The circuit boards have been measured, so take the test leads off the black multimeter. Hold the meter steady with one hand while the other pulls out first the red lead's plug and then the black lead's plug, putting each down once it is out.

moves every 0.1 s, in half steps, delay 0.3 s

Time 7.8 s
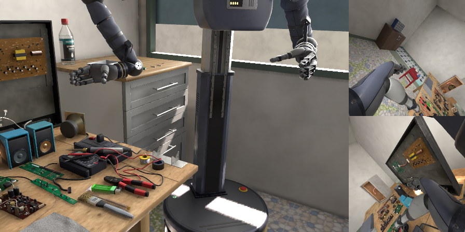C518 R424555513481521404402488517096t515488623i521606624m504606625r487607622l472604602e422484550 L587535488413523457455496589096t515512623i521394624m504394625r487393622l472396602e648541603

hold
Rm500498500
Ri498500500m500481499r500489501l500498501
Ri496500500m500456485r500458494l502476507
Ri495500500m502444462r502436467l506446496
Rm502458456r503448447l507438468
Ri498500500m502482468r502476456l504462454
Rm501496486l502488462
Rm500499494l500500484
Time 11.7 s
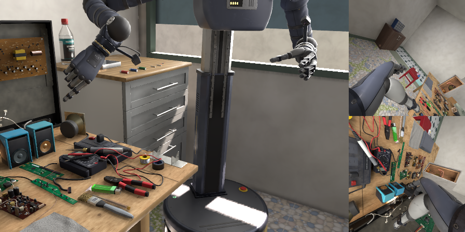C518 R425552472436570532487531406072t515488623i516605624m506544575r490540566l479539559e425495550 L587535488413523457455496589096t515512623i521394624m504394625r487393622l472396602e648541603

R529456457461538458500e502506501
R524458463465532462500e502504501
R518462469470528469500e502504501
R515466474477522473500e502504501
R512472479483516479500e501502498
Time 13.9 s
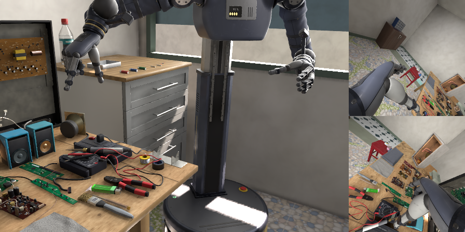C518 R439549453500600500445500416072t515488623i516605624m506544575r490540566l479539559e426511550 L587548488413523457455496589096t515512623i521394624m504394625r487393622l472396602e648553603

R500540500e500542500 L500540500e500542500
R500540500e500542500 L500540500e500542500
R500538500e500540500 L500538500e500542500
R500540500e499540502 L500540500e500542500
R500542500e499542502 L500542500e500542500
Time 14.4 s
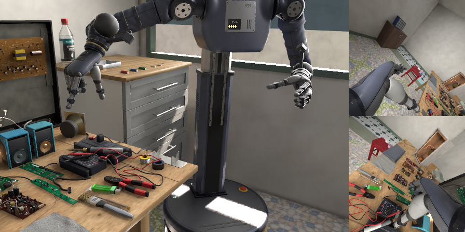C518 R439562453500600500446500416072t515488623i516605624m506544575r490540566l479539559e426522550 L587561488413523457455496589096t515512623i521394624m504394625r487393622l472396602e648565603

R500540500e500542500 L500542500e500542500
R500540500e500542500 L500540500e500542500
R500540500e500542500 L500540500e500542500
R502542501e499542502 L501542498e500542500
R500540500e499542502 L500540500e500542500
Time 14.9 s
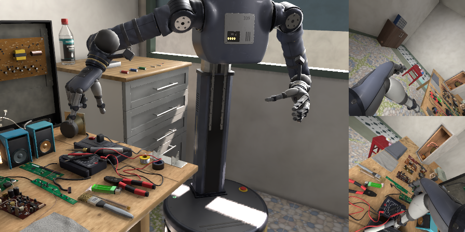C518 R439571453500600500446500416072t515488623i516605624m506544575r490540566l479539559e426533550 L587571488413523457455496589096t515512623i521394624m504394625r487393622l472396602e648576603

R500542500e500542500 L502542501e500542500
R500540500e500542500 L502542501e500542500
R500540500e500542500 L500542500e500542500
R500538500e500540500 L500536500e501542498
R500530500e500540500 L500528500e499542497
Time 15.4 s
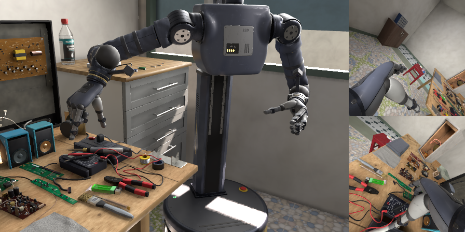C518 R439583453500600500445500416072t515488623i516605624m506544575r490540566l479539559e426545550 L587582488413523457455496589096t515512623i521394624m504394625r487393622l472396602e648587603

R502518501e500528500 L500518500e499530497
Re500510500 L500508500e500512500
R500502500
hold
hold
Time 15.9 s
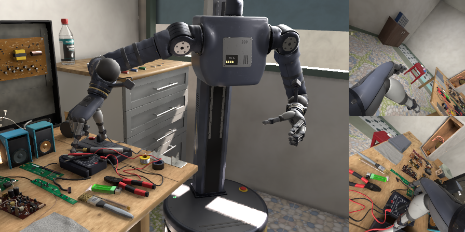C518 R439591453500600500446500416072t515488623i516605624m506544575r490540566l479539559e426553550 L587590488413523457455496589096t515512623i521394624m504394625r487393622l472396602e648596603

hold
R500508500t500503501i500497501
R500516500t500505501i500496501
R498526499i500496501
R498536499498500499500t500503501i500497501
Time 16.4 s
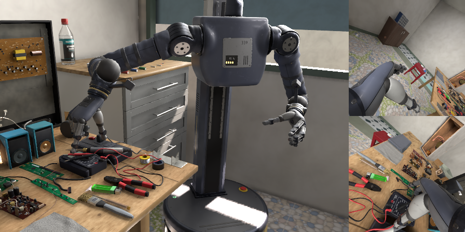C518 R439591453500600500446500416071t515488623i516605624m506544575r490540566l479539559e426553550 L587590488413523457455496589096t515512623i521394624m504394625r487393622l472396602e648596603

R500546500t500502500
R500552500
R500546500e502504501
R500536500i499499500
R500524500
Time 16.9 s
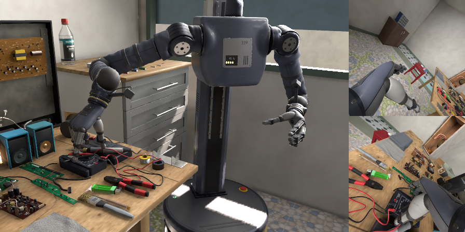C518 R439601453500600500446500416063t515494624i516600626m506544575r490540566l479539559e427556551 L587590488413523457455496589096t515512623i521394624m504394625r487393622l472396602e648596603

R502514501
R502508501
hold
Rt499498500
Rt499504500i500497500
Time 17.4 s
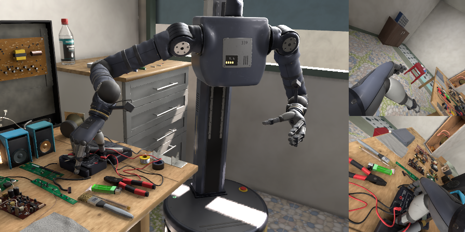C518 R439608453500600500446500416062t515495624i515599626m506544575r490540566l479539559e428556552 L587590488413523457455496589096t515512623i521394624m504394625r487393622l472396602e648596603

Rt499505500i500496500
Rt500505500i500496500
Rt500504500i500497500
Rt500501500i501500500
Rt501522500i501479501m500500498r500501498l500501499
Rt503544495i503457496m500500497r500500497l500500498
Rt504559486i505442487m500500497r500500497l501500497
Rm500500497r500500497l501500497
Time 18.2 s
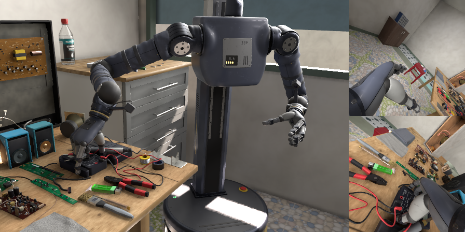C518 R439608453500600500446500416053t515501624i515593626m506544574r490540565l479539559e428556552 L587590488413523457455496589096t515512623i521394624m504394625r487393622l472396602e648596603

Rt504558485i505442485m500500497r500500497
Rt505555485i506439485m500500497r500500497l500500498
Rt505552486i505436485m500500497r500500497l500500498
hold
Rt505549487i507433486m500500497r500501497l500501498
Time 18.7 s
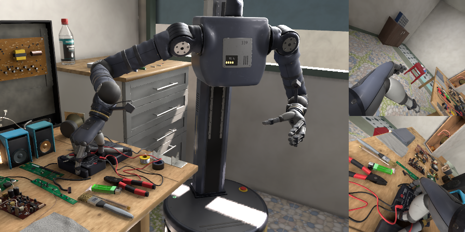C518 R439608453500600500445500416048t514508625i515599624m506544569r490540561l479539555e428556552 L587590488413523457455496589096t515512623i521394624m504394625r487393622l472396602e648596603

R500498500t505554482i508435486m500500497
hold
Rm500500497r500501498l500501499
Rt507551481m500501498l500501499
R500498500
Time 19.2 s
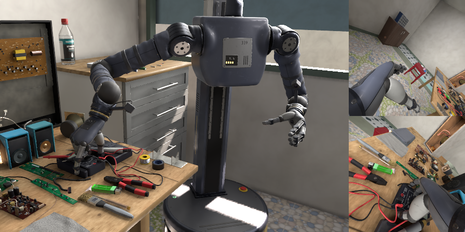C518 R439608453500600500445500416047t514510625i519601623m506544565r490541558l478540552e428556552 L587590488413523457455496589096t515512623i521394624m504394625r487393622l472396602e648596603

Rr500502499l500501499
hold
R500498500
hold
R501498498
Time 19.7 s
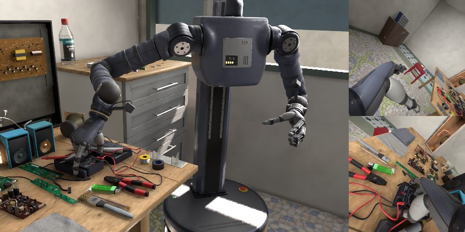C518 R439608453500600500445500416045t514516624i520606621m506545563r490543556l478542551e428556552 L587590488413523457455496589096t515512623i521394624m504394625r487393622l472396602e648596603

R503498495
R509496489
R514496483
R517498478
R519498474
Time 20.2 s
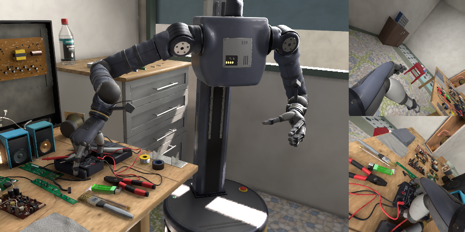C518 R440607451500600500446500416045t515516624i520606621m506545563r490543556l478542551e427556550 L587590488413523457455496589096t515512623i521394624m504394625r487393622l472396602e648596603

R519498474e498482463
R517500478
R510502485t506542486i500434492l500500501
R504500493t502521498i498452503m500499504r499499502l500500502
Rt500491503i496481507m500500507r500498506l501498504
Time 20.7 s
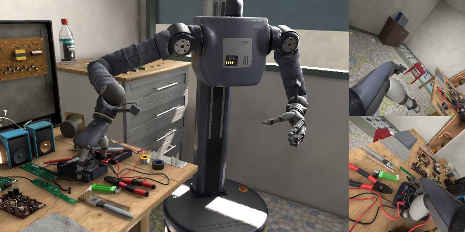C518 R444607445500600500445500416045t515516624i520606621m506545563r490543556l478542551e427552542 L587590488413523457455496589096t515512623i521394624m504394625r487393622l472396602e648596603

Rt500480501i497495504m500499510r500496507l501498505
Rt501483499r500498507
Rt501487497m500499505
R495502504t500495499i499501500m500500502r500501503l500500502
R486500510t500501500
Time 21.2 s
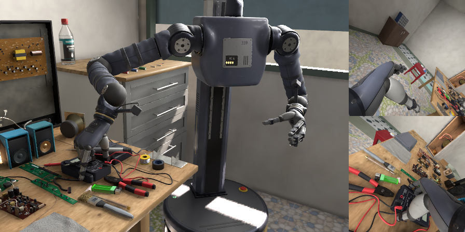C518 R444607444500600499446500416063t515494625i515601625m506544573r490539564l478540556e427552541 L587590488413523457455496589096t515512623i521394624m504394625r487393622l472396602e648596603

R476500518l500500502
R470500521
R471500519
R478500515
R486500510i500501500l501499501
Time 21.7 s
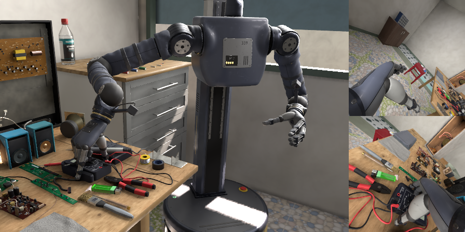C518 R440607448500600499446500416064t515493624i514600625m506544574r490540566l478540559e427553545 L587590488413523457455496589096t515512623i521394624m504394625r487393622l472396602e648596603

R492500504
Ri501501500
R500500500
Rt500504500i501498500
Rt500505500i500496500
